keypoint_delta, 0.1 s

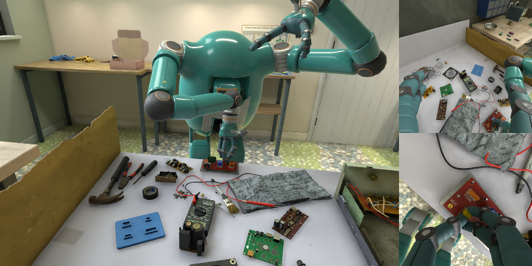R 122 489 844, -2 98 -20, -74 -15 -66, 0, tips 0 -4 143, 12 11 147, -12 -1 143. L 209 57 686, -59 56 -57, -68 3 73, 126, tips 0 75 145, 12 -74 147, -12 -74 147. Base. Camera 525, 1 41 91, 100 -2 0

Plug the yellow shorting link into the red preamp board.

R501499500499500502499500502t500511495i500487495m500494497 L500500500
